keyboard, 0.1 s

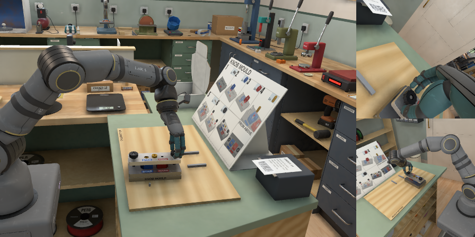R 17 459 836, 0 100 0, 32 1 -95, 34, tips 12 16 104, 20 62 105, 5 62 105. Base. Camera 1398, 2 39 92, 100 -5 0

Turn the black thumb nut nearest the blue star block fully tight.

> a1 r7 s1 q1 x1
